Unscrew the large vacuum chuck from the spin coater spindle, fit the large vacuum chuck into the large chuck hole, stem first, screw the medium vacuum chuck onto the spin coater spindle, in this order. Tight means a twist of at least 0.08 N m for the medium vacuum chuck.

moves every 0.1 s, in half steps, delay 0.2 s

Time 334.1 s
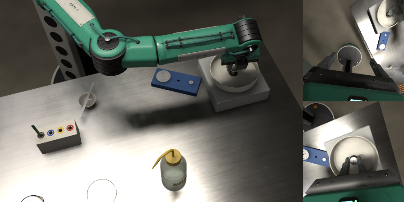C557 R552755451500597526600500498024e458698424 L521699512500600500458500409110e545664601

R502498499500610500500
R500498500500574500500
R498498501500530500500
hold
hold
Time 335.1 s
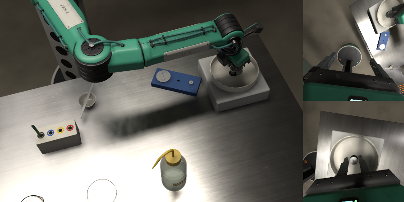C557 R552755450520597515560500420032e450697418 L521699513500600500458500409110e545664601

R497496505497384500500e551504534
R494498505497382500500
R493498503500382500500
R493498501500380500500e557496544
R494498499498380501500
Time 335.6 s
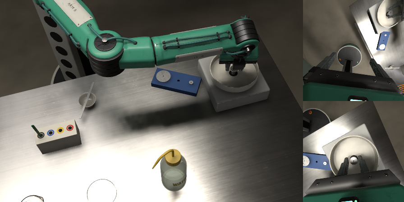C557 R551755451498597525600500507032e459698424 L521699512500600500458500409110e546663601

R493496498497382500500
R493498498499382498500e536490532
R495498497500380500500
R497498497498380501500e523484522
R499498496497382500500
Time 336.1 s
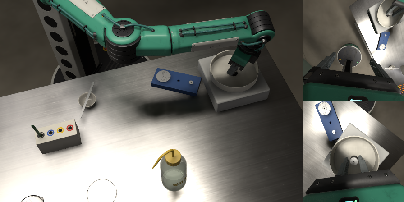C557 R550755450476597510537500593032e470696434 L521699513500600500458500409110e546663601

R502496496499382498500
R501496494500382500500e494486492
R500498497498382501500
R502498499497382500500
R504498499500382500500e471492474
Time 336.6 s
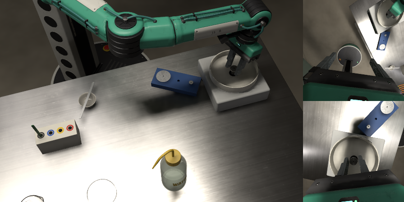C557 R550755448481597483433500574032e470692434 L521699513500600500458500409110e545664601

R506496501500382500500
R505498503500382500500e463492471
R504500505500382500500
R504496505500382500500
R502498506500380500500e460506473
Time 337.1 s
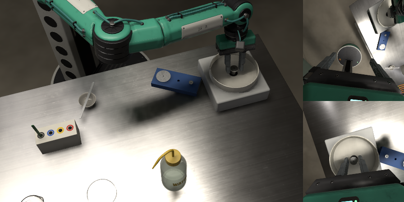C557 R552755448507597475404500472032e462689426 L521699513500600500458500409110e546663601

R502498506499382498500
R499496506499384498500
R498498507500388500500
R499498506500424500500
R500498503500470500500
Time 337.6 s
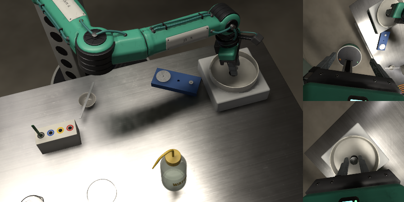C557 R553755449525597495483500402032e452691419 L521699513500600500458500409110e546663601

R500496503e504494502
hold
hold
R498498501500510500468
R498500501500526500500
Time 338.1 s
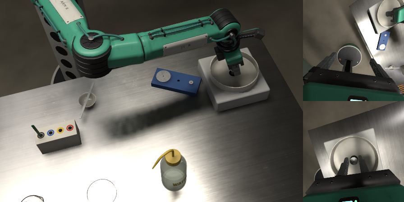C557 R553755450525597505516500401031e450692418 L521699513500600500458500409110e545664601

R497500500500562500500
R496500498500594500500
R496500498500612500500e532490520
R494500499501618502500
R494500499501620502500e548496533
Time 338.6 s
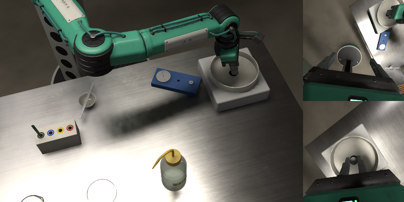C557 R553755449525597493474500404024e452691419 L521699513500600500458500409110e545664601

R493500501500620500500
R493500501500620500500e546502537
R491500502502620499500
R493500503502620499500
R493500503502620499500e542514536
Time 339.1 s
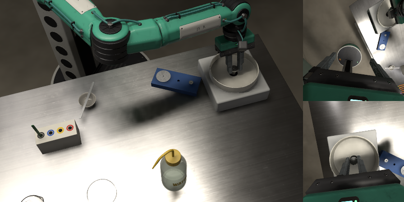C557 R552755448505597474402500481024e463689427 L521699513500600500458500409110e545664601

R492500506500618500500e534512532
R492500506500618500500e530516527
R495500507500618500500e516520520
R495500507500618500500e514522514
R496500508502618499500e503520503
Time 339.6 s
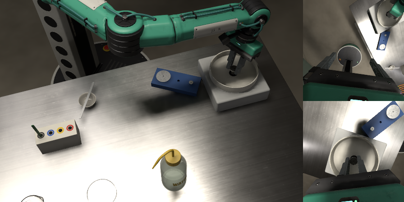C557 R550755448479597485440500580024e471692435 L521699513500600500458500409110e545664601

R498500507502620499500e492516493
R499500508500620500500
R501500507500618500500
R502500506502618499500e466514471
R502500506502618499500
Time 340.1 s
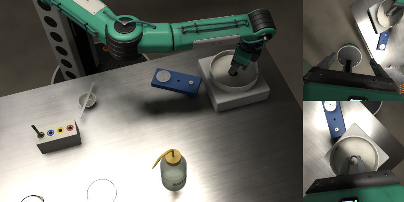C557 R550755450477597512546500589024e470696433 L521699513500600500458500409110e545664601

R503500503500618500500
R503500503500618500500e458502467
R504500502500618500500
R503500500502618499500
R502500499502616499500
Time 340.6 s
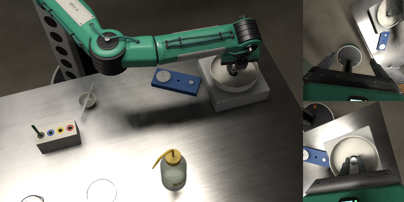C557 R552755451500597526600500498024e458698424 L521699513500600500458500409110e545664601

R502500499500612500500e475488485
R500500500500576500500
R498500501500530500500
hold
hold
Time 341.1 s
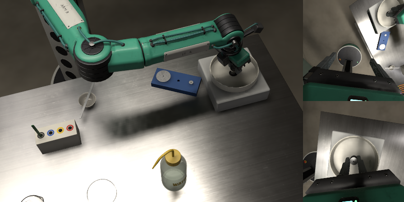C557 R553755450522597514554500416024e450696418 L521699513500600500458500409110e545664601

R497500503500488500510
R495500504500472500508
R495498504498438501500
R495498504497404500500e531508519
R495498507499388498500
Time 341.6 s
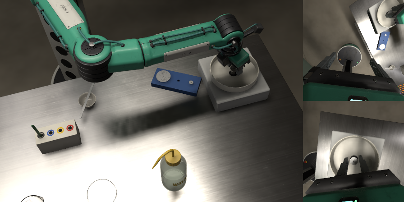C557 R553755450521597516559501419031e450697418 L521699513500600500458500409110e545664601

R494498505500384500500
R493498503498380501500
R493498503498380501500e555498543
R494498502500382500500e554492544
R494496499499382498500
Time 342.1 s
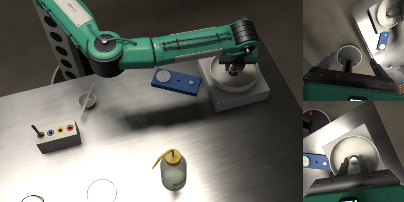C557 R551755451498597526600500508032e459699425 L521699512500600500458500409110e546663601

R493496498499380498500
R495498497497380500500e536488535
R496498495498382501500
R497496497498382501500e523484522
R497498497497382500500
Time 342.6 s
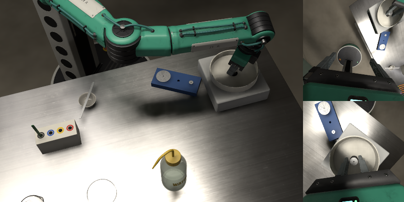C557 R550755450476597510537499593032e470696434 L521699513500600500458500409110e545664601

R499498496499380498500
R501498494500382500500e494488492
R503496497500382500500
R504496499498382501500e481486482
R503498500498382501500
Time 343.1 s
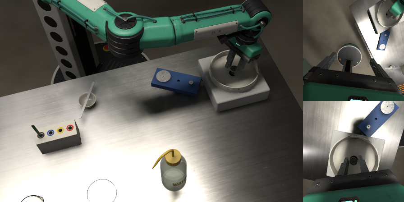C557 R550755448481597483433500574032e470692434 L521699513500600500458500409110e546664601

R503498500500382500500
R504498502500382500500e462496469
R504498502500382500500
R504496505500382500500e462498472
R502498506500382500500
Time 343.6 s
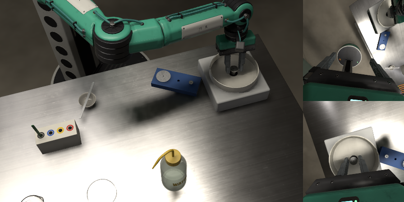C557 R552755448507597475404500472032e462690426 L521699513500600500458500409110e545664601

R502498506499382498500
R501498507500382500500e469514481
R499498508500388500500
R499498506500426500500
R498498504500470500500
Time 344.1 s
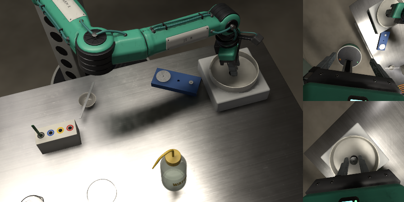C557 R553755449525597495483500402032e452691419 L521699512500600500458500409110e545664601

hold
hold
R498498501500510500468
R500498500500526500500
R500498500500562500500e515492509
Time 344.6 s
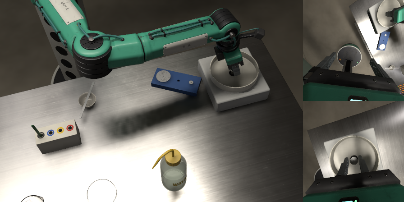C557 R553755450525597504516500401032e450692418 L521699513500600500458500409110e545664601

R499498498500594500500
R497498500502612499500e532488520
R496498498502618499500
R494498499500618500500
R494498499502618499500e546496535
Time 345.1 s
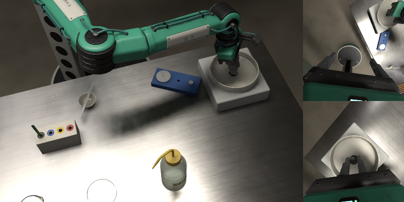C557 R553755449523597488453500412023e454690420 L521699513500600500458500409110e546664601

R493500501502618499500
R494500502500618500500
R494500502502618499500
R493500503502620499500e536514532
R494500505500620500500e535512533
